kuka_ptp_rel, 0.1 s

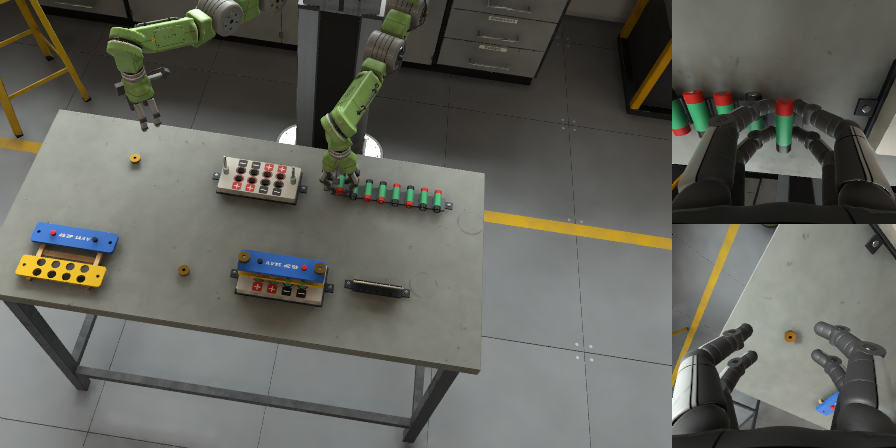R joints 34 7 79 26 122 145 50, 487 -470 155, 0 0 -100, 79 61 0, 68, tips 18 -42 146, 18 42 147, -18 42 147, -18 -42 147. L joints -16 -2 71 29 132 124 -118, 537 88 37, 0 9 -100, 0 -100 -9, 15, tips 18 16 146, 18 -16 146, -18 -15 146, -18 16 146. Torso joints 746. Base. Camera 1629 131 1548, -54 -2 -84, -14 99 6

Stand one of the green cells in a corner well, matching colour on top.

R: GRIP(67.8)
L: PTP_REL {A1 -0.03, A2 0.00, A3 2.94, A4 -1.11, A5 -1.99, A6 3.04, A7 -2.09}
L: GRIP(0.8)
